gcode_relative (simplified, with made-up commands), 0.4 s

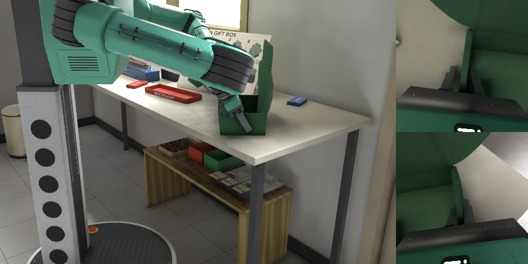R 532 -12 29, 52 0 -85, 0 -100 0, 9. L 528 217 24, 50 8 -86, -2 -99 -11, 30. Base. Camera 384 -1279 483, -1 94 -35, 100 1 0

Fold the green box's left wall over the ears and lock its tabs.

T1 G91 G1 X0.6 Y0.3 Z22.4 A0.3 B-0.2 C0.2 S29.8
T2 G91 G1 X0.5 Y-2.2 Z39.5 A-7.0 B0.1 C-0.1 S29.7
M100 (base) 0.0 -0.1 -0.1
